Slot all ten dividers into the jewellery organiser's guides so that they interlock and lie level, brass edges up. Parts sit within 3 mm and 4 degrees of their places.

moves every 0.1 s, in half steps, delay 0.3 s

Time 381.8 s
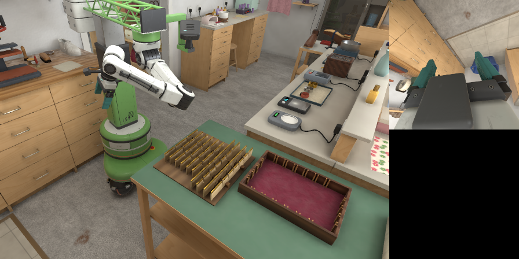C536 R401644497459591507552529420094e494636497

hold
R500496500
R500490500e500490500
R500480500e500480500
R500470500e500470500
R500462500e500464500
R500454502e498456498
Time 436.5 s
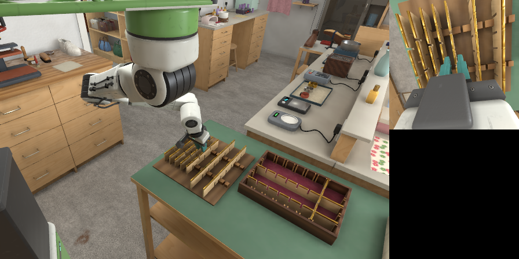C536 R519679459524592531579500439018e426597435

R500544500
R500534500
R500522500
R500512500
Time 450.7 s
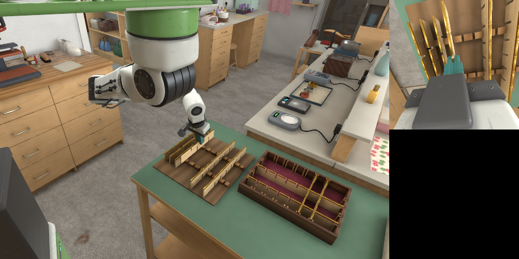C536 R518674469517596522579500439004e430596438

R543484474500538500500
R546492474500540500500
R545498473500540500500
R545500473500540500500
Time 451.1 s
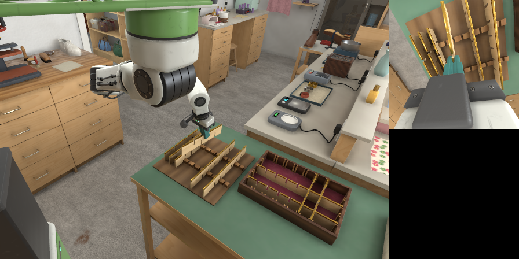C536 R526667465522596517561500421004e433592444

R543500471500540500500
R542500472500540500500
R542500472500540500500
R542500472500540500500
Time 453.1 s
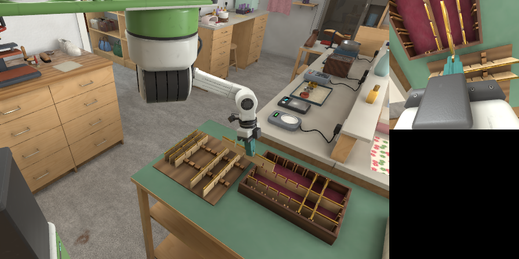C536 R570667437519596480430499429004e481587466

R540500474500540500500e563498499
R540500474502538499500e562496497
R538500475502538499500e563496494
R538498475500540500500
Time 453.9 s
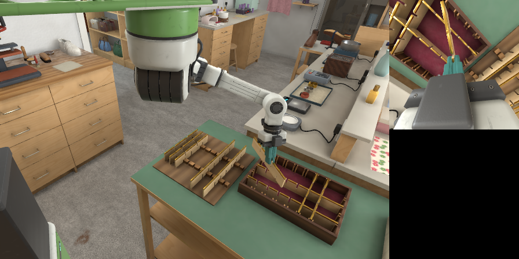C536 R588667425504596473401500484004e508587464

R540498476500538500500
R540498476500540500500e564494476
R540498476500540500500e563492474
R540500476502540499500e565494470
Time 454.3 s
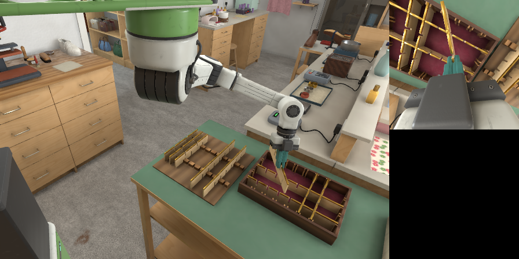C536 R595667420497596472400499509004e521588460

R540504476502540499500e560500467
R540510476500540500500e559502462
R534520478500536500500e555508460
R529528482500530500500e546512462
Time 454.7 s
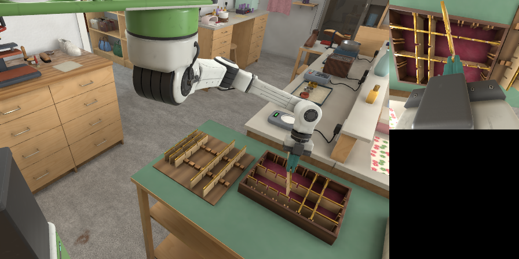C536 R604667415489596474408500538004e534587453

R522528486500522500500
R514524492500514500500
R506514495
hold
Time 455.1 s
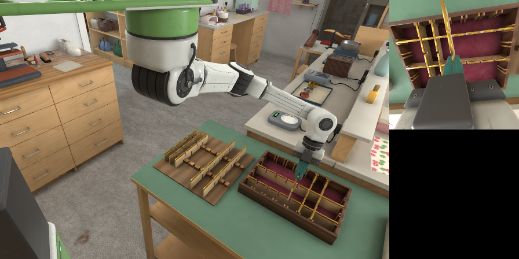C536 R610673411483596477419499559004e545589445

R500500500
hold
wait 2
R500506500505502496500
R501514502508502494500
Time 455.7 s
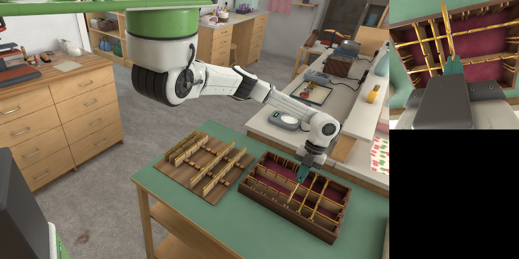C536 R611675411483596478420500560004e546590444

R500518503
R498518501
R499514498
R498512497
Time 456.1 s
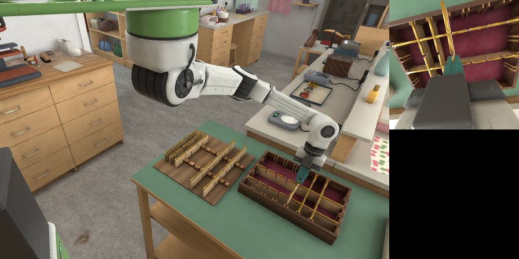C536 R611677411485597481421499561004e546590444

R498512497498500501500
R499516498495500504500
R501518502495500504500
R501520502497500502500
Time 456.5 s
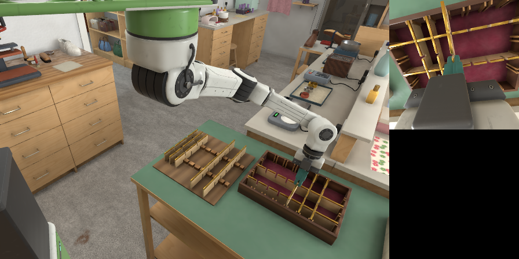C536 R611680411484597480420500561004e546592443

R498522501
R500526500
R500530500500500500500
R500532500
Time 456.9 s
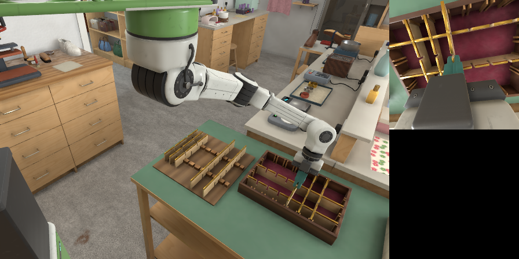C536 R611684411482596477420500561004e546595440

R500532500
R500526500e506508488
R500512500
R498502501
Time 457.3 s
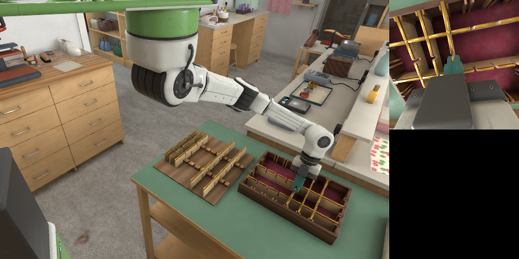C536 R611690411482596477421500561004e547599437

R498500501
hold
R500500500
hold
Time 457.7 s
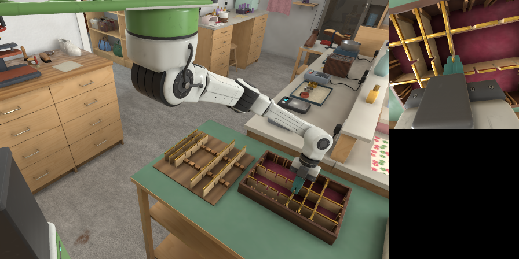C536 R611690411482596477420500561004e548599437

R500500500500500500514
hold
hold
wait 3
R500492500
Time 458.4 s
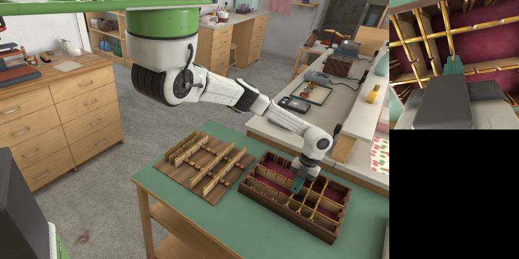C536 R611691411482596477420500560008e548599437

R500460500
R497428502502500499500
R479428512503500498500
R459448525503500498500e458462555
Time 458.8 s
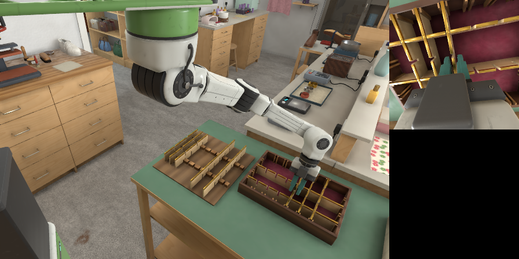C536 R611689411482596477420500560018e547597438

R433468541506500495500e435466564
R415478554508500494500e416470568
R407490559510500493500e402478563
R406498561510500493500e401480554
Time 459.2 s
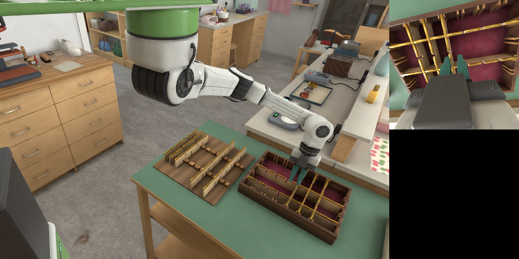C536 R605676415484597480420500560018e538589450

R404500559510500493500e401478547
R406500561510502493500e400476540
R406500561510502493500e402476531
R406500561510500493500
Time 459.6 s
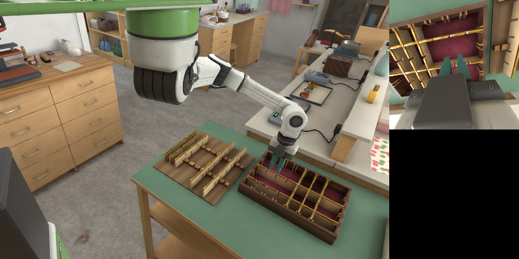C536 R583675429491599488420500560018e517584462

R406498561510500493500
R406498561510500493500
R404500559511500495500
R407500559511500495500e401470500
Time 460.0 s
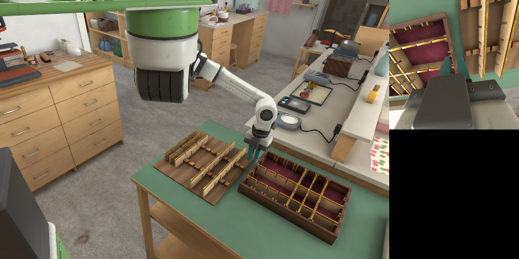C536 R565675440496600494421500561018e494579468

R407500559510500493500e390484488
R406500561511500492500e379496476
R404504559511500492500e383498468
R406508561510500493500e401486468
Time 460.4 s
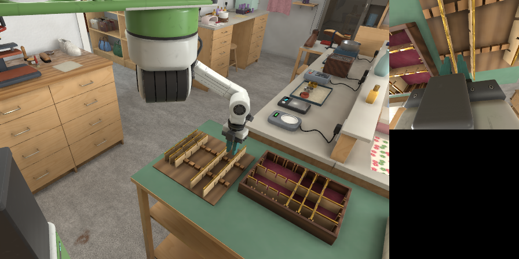C536 R545674453501600502421500561018e472574468

R406514561510500493500
R409520558510500493500
R427518545508500494500
R449512532506500495500
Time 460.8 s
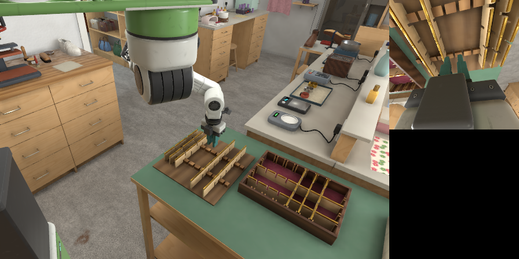C536 R525676466507599509421500561018e449572461

R474506516
R492502506
hold
hold
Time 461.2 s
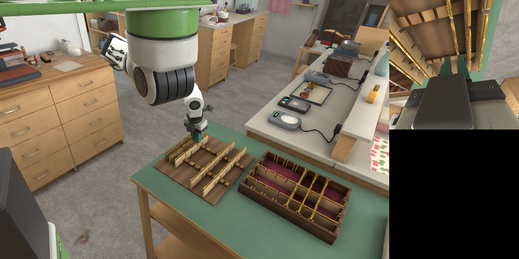C536 R511679475511598515421500561018e440571456

R500516500498500501500
R500534500500500503500
R502546499500500503500
R500544497
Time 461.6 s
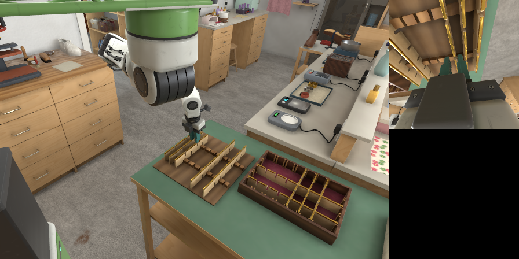C536 R511680475511598515421500561018e440572456

R499534498
R500522500
R500510500
hold
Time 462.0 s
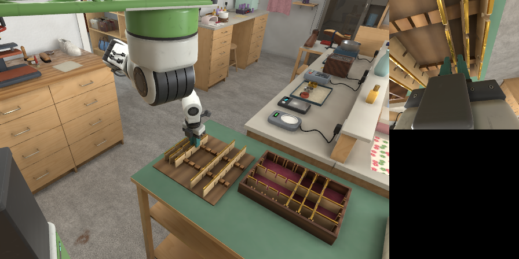C536 R511689475510599514421499561018e443578456

hold
R500500500500500500482
hold
hold
hold
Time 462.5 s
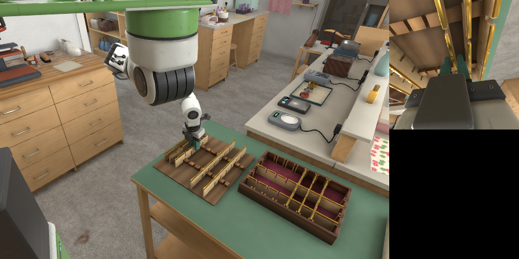C536 R511691475510599514421499561018e443579456

hold
hold
hold
hold
R500486500
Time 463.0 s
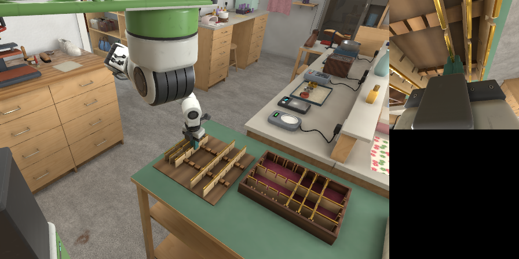C536 R511691475510599514421499561004e443579456

R500462500
R500436500
R500414500
R503414498500494500500
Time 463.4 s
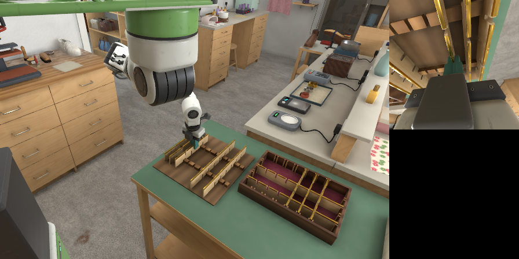C536 R511688475510599514421499561004e442577456

R511432492500486500500
R524456485500478500500
R533472481499468498500
R538484478499462498500
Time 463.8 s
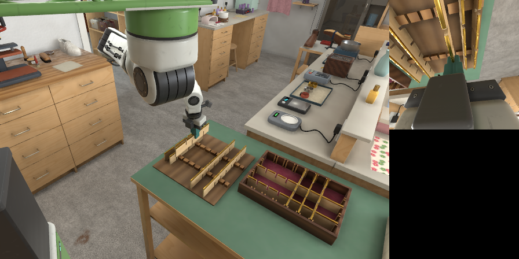C536 R512671474509598515418499557004e440566456

R540494476500460500500
R540498476500460500500
R540498476500460500500
R540500476500460500500
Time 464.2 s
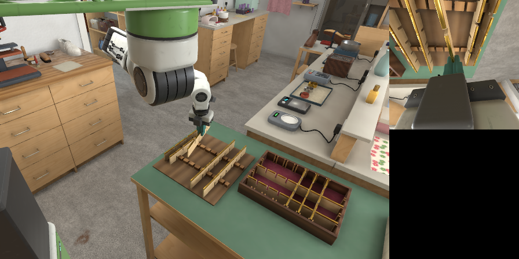C536 R521667469505599517405500531004e444568459

R540500476500460500500
R538500475500460500500
R538500475500460500500
R540500476500460500500
